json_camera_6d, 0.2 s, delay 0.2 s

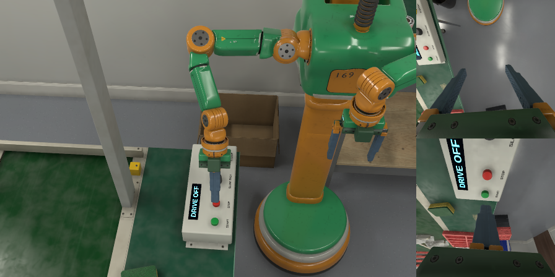R 19 159 1287, 1 91 41, 100 3 -9, 0. L 328 37 1098, 2 62 79, 100 5 -7, 80. Camera 1266, -2 -62 -79
{"right": {"position": [0.019, 0.159, 1.287], "rotation": [0.088, -0.405, 0.910, 0.996, 0.026, -0.085], "gripper": 0.000}, "left": {"position": [0.328, 0.037, 1.098], "rotation": [0.079, -0.787, 0.612, 0.997, 0.047, -0.068], "gripper": 0.080}}

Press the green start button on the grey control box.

{"right": {"position": [0.016, 0.164, 1.288], "rotation": [0.087, -0.394, 0.915, 0.996, 0.033, -0.081], "gripper": 0.000}, "left": {"position": [0.328, 0.037, 1.098], "rotation": [0.079, -0.787, 0.612, 0.997, 0.048, -0.068], "gripper": 0.080}}
